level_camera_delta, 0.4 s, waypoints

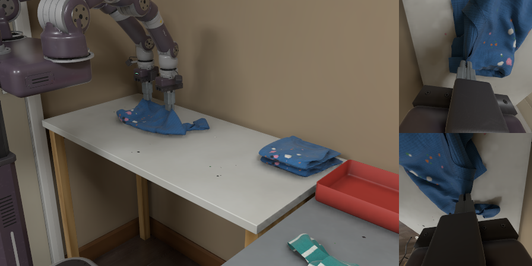R -116 553 1591, 0 100 -1, 80 0 60, 4. L -214 548 1707, 0 100 1, -69 0 -73, 3. Base. Camera 624, 0 38 92, 100 0 0

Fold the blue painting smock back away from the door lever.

R489478492500498500501 L488475491500500500501 B500500500
